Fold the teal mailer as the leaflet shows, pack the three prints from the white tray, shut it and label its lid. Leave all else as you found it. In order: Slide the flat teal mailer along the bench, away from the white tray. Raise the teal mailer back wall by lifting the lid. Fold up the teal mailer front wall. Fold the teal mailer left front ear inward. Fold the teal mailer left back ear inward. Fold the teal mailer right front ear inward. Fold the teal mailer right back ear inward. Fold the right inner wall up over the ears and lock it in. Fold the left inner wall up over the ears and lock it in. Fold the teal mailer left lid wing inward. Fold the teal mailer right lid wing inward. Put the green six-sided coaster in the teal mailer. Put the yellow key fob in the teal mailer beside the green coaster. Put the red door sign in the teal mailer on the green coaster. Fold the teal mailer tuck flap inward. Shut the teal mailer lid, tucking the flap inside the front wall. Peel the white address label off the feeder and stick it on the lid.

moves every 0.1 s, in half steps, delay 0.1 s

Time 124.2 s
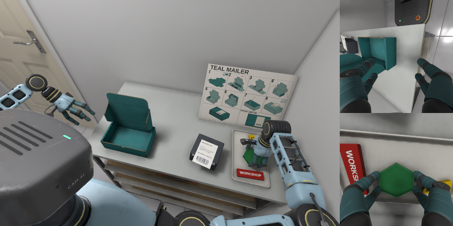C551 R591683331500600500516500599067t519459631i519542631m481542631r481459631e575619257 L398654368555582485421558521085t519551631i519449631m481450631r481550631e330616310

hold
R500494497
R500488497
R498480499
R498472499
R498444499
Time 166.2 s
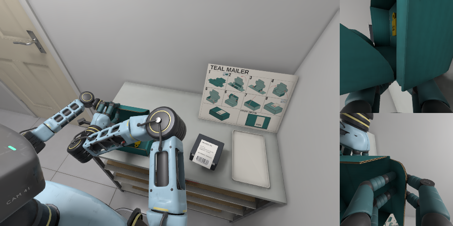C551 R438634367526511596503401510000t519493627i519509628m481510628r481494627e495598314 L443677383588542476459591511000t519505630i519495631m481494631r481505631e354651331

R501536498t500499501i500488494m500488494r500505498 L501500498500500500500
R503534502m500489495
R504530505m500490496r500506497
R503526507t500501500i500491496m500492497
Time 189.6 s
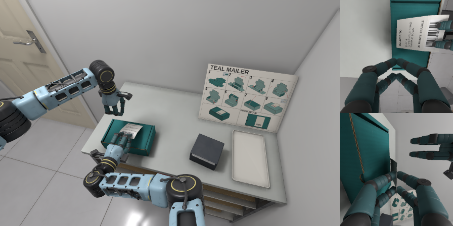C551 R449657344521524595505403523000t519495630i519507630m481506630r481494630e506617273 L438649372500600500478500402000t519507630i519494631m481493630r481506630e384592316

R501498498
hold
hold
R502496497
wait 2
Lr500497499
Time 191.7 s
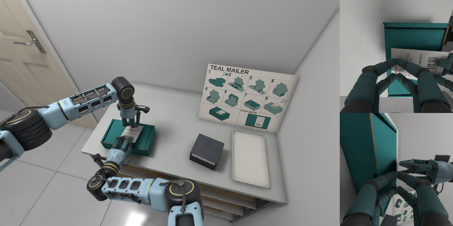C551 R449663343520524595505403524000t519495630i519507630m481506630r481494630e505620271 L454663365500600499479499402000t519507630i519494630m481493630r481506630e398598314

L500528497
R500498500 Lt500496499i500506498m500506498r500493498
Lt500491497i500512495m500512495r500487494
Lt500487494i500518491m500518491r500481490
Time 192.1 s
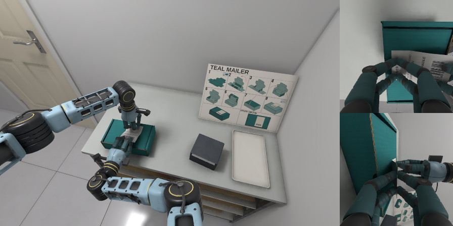C551 R449663343520524595505403523000t519495630i519507630m481506630r481494630e505620271 L454667365500600500479500402000t519507630i519495630m481494630r481507630e400599313

hold
hold
R502494504489500502500t500504498i500493497m500493497r500507497e509488509 Lm500518491
R503488507477500505500t500499500i500499500m500499500r500499500 Li500518491r500481491
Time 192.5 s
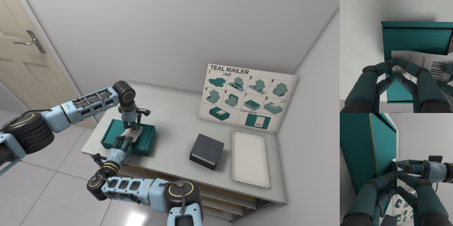C551 R449663343520524595505403523000t519495630i519507630m481506630r481494630e505620271 L454667365500600500479500402000t519506630i519495630m481495630r481506630e400599313

R504486512463500508500t500498500i500502500m500502500r500498500
R505488513453500511500t500499500i500501500m500501500r500499500
R504492512447500512500t500498500i500503500m500503500r500498500
R504494512442500513500t500499500i500501500m500501500r500499500e516474516 Lr500481490
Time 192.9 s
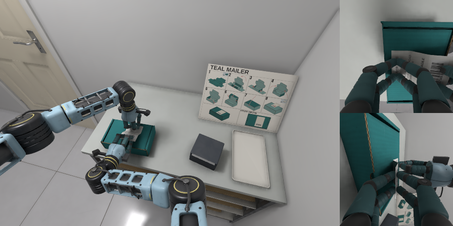C551 R449662345519540589508409540000t519493630i519508630m481507631r481493630e508617273 L454667365500600500479500402000t519506630i519495630m481495630r481505630e400599313

R503498510439500513500t500487500i500511500m500512500r500488500e507474517
R501500508439500513500t500490500i500506500m500507500r500490500e502474518
R501500506445500512500t500484500i500510500m500511500r500483500
R500500503450500511500t500488500m500506500r500487500
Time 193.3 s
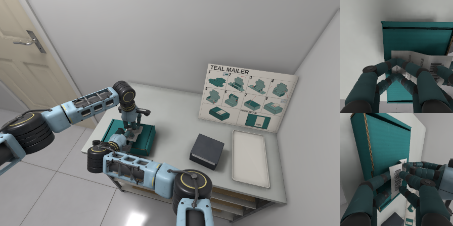C551 R450662346516569571514427567014t519484631i519515631m481515631r481485630e510613276 L454667365500600500479500402000t519506630i519495630m481495630r481505630e400599313

R500498497460500511500t499488499i500507500m500507500r500486500
R497498493470500508500t499490499i500507500m500506500r500489499
R496498488r500491500
R495496479t500492500i500505500m500505500r500491500
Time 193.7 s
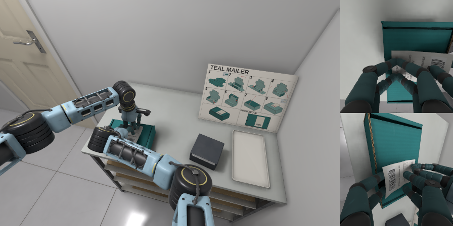C551 R450662346511585552518447583034t518472630i519522631m481522631r481472630e509611277 L454667365500600500479500402000t519506630i519496630m481495630r481506630e400599313

R493494475r500497500
R498494482t501501501r500504501
Rt500506501r500507501
hold
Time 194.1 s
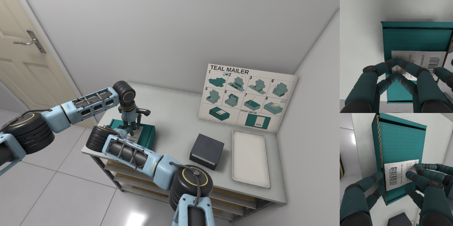C551 R449662343511586549518449584045t518466630i519527631m481527631r481467630e509611277 L454667365500600500479500402000t519506630i519496630m481495630r481505630e400599313

Rt500504500
Rt500502500
R500500500
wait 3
R499502502
hold
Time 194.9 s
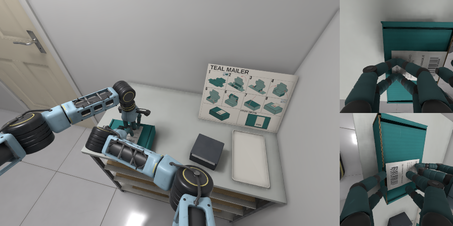C551 R449661342511586549518450584038t518473631i519527631m481527631r481472631e509611277 L454667365500600500479500402000t519506630i519496630m481495630r481505630e400599313

hold
hold
hold
R513498478t500498500i500502500m500502500r500498500
R527496455t500496500i500505500m500505500r500496500 L498512499
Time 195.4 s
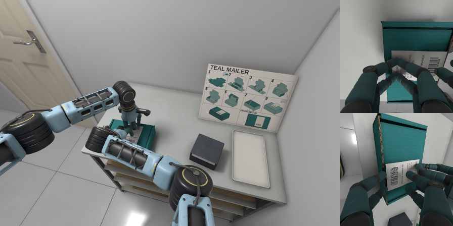C551 R449662343511586549518450584038t518473631i519527631m481527631r481472631e509611277 L454667365500600500479500402000t519506630i519496630m481495630r481505630e400599313

R547494440m500504500 L498498496
R564492437t500495500i500506500m500505500r500495500e579504475 L497484490e481490506
R580488442i500504500 L491476461
R592486443t500495500i500505500m500505500r500495500 L486476434
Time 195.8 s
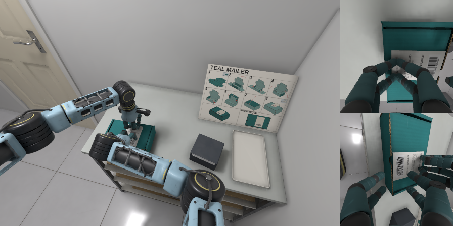C551 R455661335510586550518449584047t518468631i519532631m481531631r481469631e518613274 L454667365500600500479500402000t519506630i519495630m481495630r481505630e399599313

R598484445r500496500 L484490430
R600486448t500496500i500504500m500505500r500495500 L487506446
R592488457m500503500r500497500 L492522473
R578492467e568480460 L498530489
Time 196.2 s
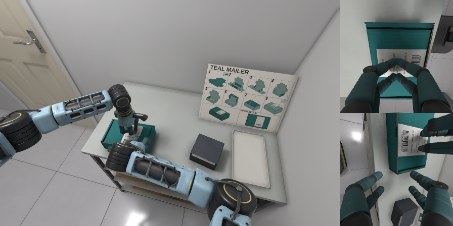C551 R470658326510586550518449584056t518464631i519536631m481536631r481464631e534612267 L452664356500600501479501402000t519506630i519496630m481495630r481505630e388601314

R549494479e543484474 L500526497t500494498i500509496m500510496r500490496
R525496489 Lt500498500i500503499m500503499r500496499
Lt500498499i500502499r500497498
L500510497t500493497i500509495m500510495r500490495
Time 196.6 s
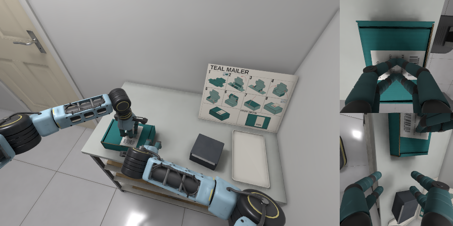C551 R480657322510586550518449584059t518462631i519538631m481537631r481463631e543610261 L452667355500600500479500402000t519507631i519495630m481495630r481506631e388602313

L498496496t500488494i500516491m500517491r500482490
L497480490t500487494i500518491m500518491r500481490
L493474465
L487474442
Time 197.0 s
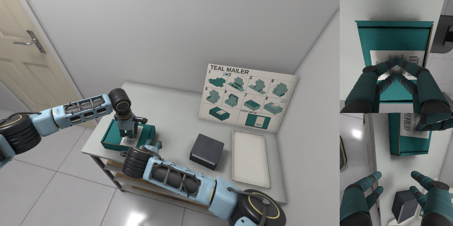C551 R480657322511586549518450585059t518462631i519538631m481537631r481463631e543610261 L452667355500600500479500402000t519506630i519495630m481495630r481505630e388602313

L485492438i500518490m500518490r500481490
L488508455
L495524477
L497532490
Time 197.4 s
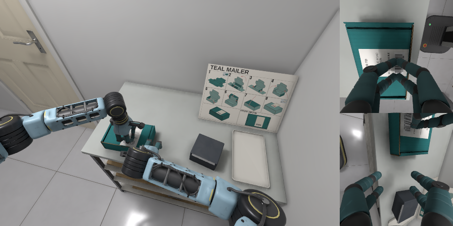C551 R480657322511586549518450584059t518462631i519538631m481537631r481463631e543610261 L450664346500600500479500402000t519506630i519495630m481495630r481505630e381603312

L500526497t500491496i500514493m500514493r500485493
L500514497t500498499i500504498m500504498r500495498
Lt500499499i500502499m500502499r500497498
Lt500496498i500505497m500506497r500493497
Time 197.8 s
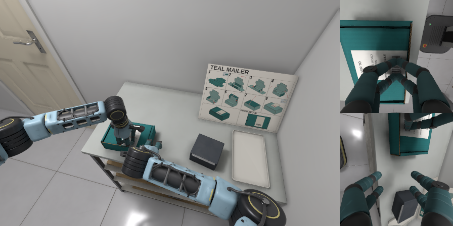C551 R480657322511586549518450584059t518462631i519538631m481537631r481463631e543609261 L450668345500600500479500402000t519507631i519495630m481495630r481506631e381604312

Lt500491496i500513494m500513494r500486493
Lt500487494i500518491m500518491r500481490
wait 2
L500490497t500489495i500516492m500516492r500483491
L498470496t500497498i500506497m500506497r500492496
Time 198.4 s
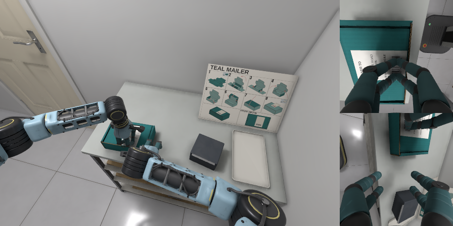C551 R480657322511586549518450584059t518462631i519538631m481537631r481463631e543610261 L450668345500600500479500402000t519506630i519495630m481495630r481506630e381604312

L496448499t500510500i500490500m500490500r500509500
L492432501t500507501i500491501m500492501r500508501e486468512
L484420506t500517501i500480501m500481501r500519501
L479414509t500506501i500492501m500492501r500508501
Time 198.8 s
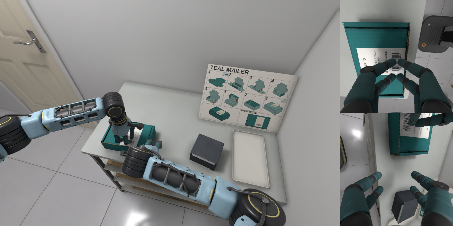C551 R480657322511586549518450585059t518462631i519538631m481537631r481463631e543610261 L449661346500600500479500402006t519512630i519490630m481490630r481510630e380602313

L474412513t500515500i500484500m500484500r500516500
L474418513t500504500i500495500m500495500r500505500
L475428511t500515500i500485500m500485500r500515500
L480440508t500512500i500487500m500487500r500513500
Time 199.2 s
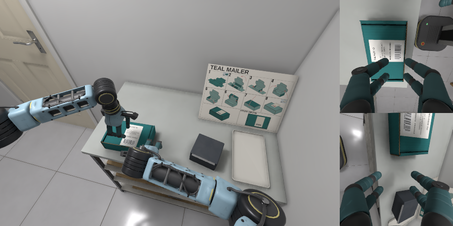C551 R480657322511586549518450584059t518462631i519538631m481537631r481463631e543610261 L445647348500600500479500402034t519526631i519475631m481475631r481525631e376596314

R500500497 L487460505
hold
hold
hold
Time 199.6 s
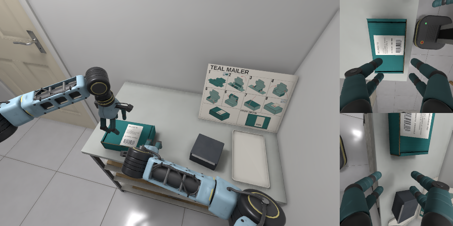C551 R480657322511586549518450584059t518462631i519538631m481537631r481463631e543610261 L443640349500600500479500402058t519537631i519463631m481463631r481537631e374593315

hold
hold
hold
hold
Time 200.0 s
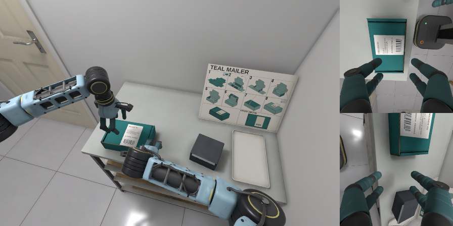C551 R480657322511586549518450584059t518462631i519538631m481537631r481463631e543610261 L443640349500600500479500402059t519538631i519463631m481463631r481538631e375593315

hold
hold
hold
hold
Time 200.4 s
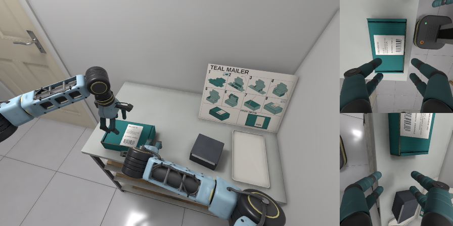C551 R480657322511586549518450584059t518462631i519538631m481537631r481463631e543610261 L443640349500600500479500402059t519538631i519463631m481463631r481538631e375593315

done
